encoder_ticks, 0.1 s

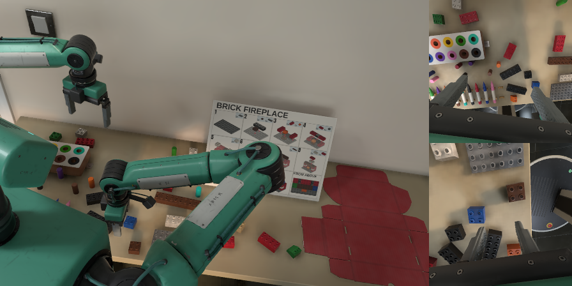R joints 99 19 -110 128 -95 70 0, 362 -21 67, 0 1 -100, -95 -32 0, 50. L joints 108 42 -90 109 107 -97 68, 523 169 284, 0 0 -100, 0 -100 0, 110. Torso joints 565. Base. Camera -157 -418 1012, 70 20 -68, 37 -92 11
3172,2265,793,3508,972,2849,2046,50,3279,2524,1027,3290,3264,942,2827,110,565,0,0,2048

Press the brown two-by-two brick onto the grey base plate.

3186,2309,774,3556,959,2841,2049,50,3281,2523,1028,3290,3266,941,2828,110,564,0,0,2048
